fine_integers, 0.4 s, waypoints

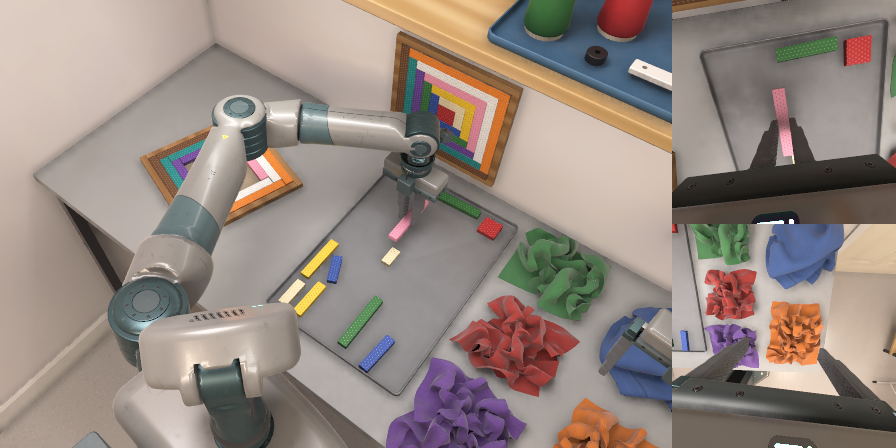R 520 -335 281, 0 0 -100, 0 -100 0, 128. L 671 227 55, 0 0 -100, 11 -99 0, 21. Camera -31 -240 1172, 42 41 -81, 70 -72 -1
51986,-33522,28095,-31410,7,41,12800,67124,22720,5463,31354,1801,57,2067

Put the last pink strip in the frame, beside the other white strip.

51968,-33437,28142,-31412,7,35,12800,59476,36404,6932,31442,-243,569,0
